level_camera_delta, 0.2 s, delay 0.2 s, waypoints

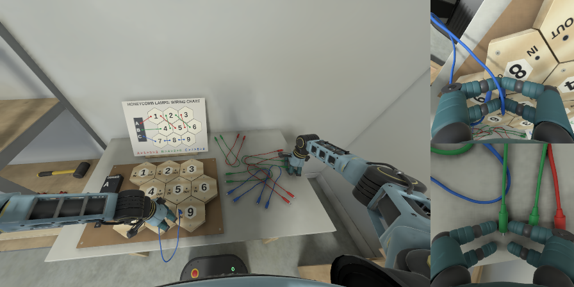R 404 678 420, 2 100 0, 14 0 99, 13, tips 19 -14 109, 19 15 109, -19 15 109, -19 -16 109. L -191 606 168, 15 97 16, -76 1 65, 0, tips 19 4 110, 19 -6 110, -19 -9 108, -19 9 108. Base. Head -5 48. Camera 671, 0 74 67, 100 0 0

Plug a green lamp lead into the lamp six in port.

R500503500500500500497t500502500i500498500m500492501r500507501 L500515500500500500500t500495496i500509493m500507495r500493495 B500500500
